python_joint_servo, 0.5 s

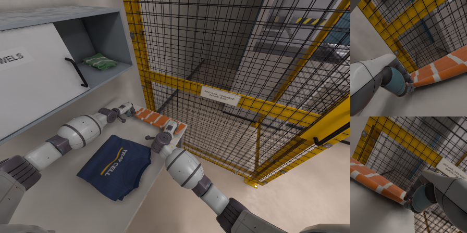R joints 24 6 -45 95 -45 -78 71, 668 11 50, 42 -19 -89, 81 -37 46, 0, tips 21 44 154, 30 63 155, 6 63 155. L joints 48 46 -55 73 55 -16 6, 838 339 52, 37 -12 -92, -87 29 -39, 0, tips 22 -45 154, 30 -63 155, 5 -61 153. Torso joints 562. Base. Head 0 46. Camera 118 -1 763, 69 0 -72, 0 -100 0
right.servo_j([0.418, 0.104, -0.786, 1.657, -0.789, -1.361, 1.240])
right.gripper.move(0.000)
right.move_thumb(0.021, 0.044, 0.154)
right.move_index(0.030, 0.063, 0.155)
right.move_middle(0.006, 0.063, 0.155)
left.servo_j([0.841, 0.803, -0.960, 1.271, 0.962, -0.279, 0.096])
left.gripper.move(0.000)
left.move_thumb(0.022, -0.045, 0.154)
left.move_index(0.030, -0.063, 0.155)
left.move_middle(0.005, -0.061, 0.153)
torso.move(0.562)
base.move(0.000, 0.000, 0.000)
head.move(-0.002, 0.804)

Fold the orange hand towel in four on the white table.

right.servo_j([0.367, 0.097, -0.825, 1.703, -0.819, -1.395, 1.244])
right.move_thumb(0.025, 0.080, 0.139)
right.move_index(0.028, 0.039, 0.144)
right.move_middle(0.007, 0.051, 0.148)
left.servo_j([0.847, 0.911, -1.077, 1.337, 1.156, -0.177, -0.026])
left.move_thumb(0.025, -0.082, 0.138)
left.move_index(0.028, -0.039, 0.144)
left.move_middle(0.007, -0.051, 0.148)
